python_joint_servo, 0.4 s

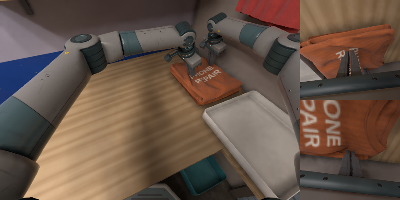R joints 91 27 -99 48 -102 80 -91, 844 -383 862, 18 -27 -95, 90 43 5, 4. L joints 88 -2 -88 73 78 -65 11, 689 -224 903, 25 -38 -89, 90 43 7, 5. Torso joints 630. Base. Head 0 50. Camera 134 -2 1350, 64 0 -77, 0 -100 0
right.servo_j([1.582, 0.464, -1.733, 0.838, -1.787, 1.389, -1.586])
right.gripper.move(0.004)
left.servo_j([1.531, -0.034, -1.535, 1.269, 1.358, -1.140, 0.191])
left.gripper.move(0.005)
torso.move(0.630)
base.move(0.000, 0.000, 0.000)
head.move(0.000, 0.873)

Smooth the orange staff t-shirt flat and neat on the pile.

right.servo_j([1.577, 0.455, -1.735, 0.825, -1.792, 1.382, -1.587])
right.gripper.move(0.007)
left.servo_j([1.531, -0.034, -1.534, 1.268, 1.359, -1.140, 0.189])
left.gripper.move(0.007)
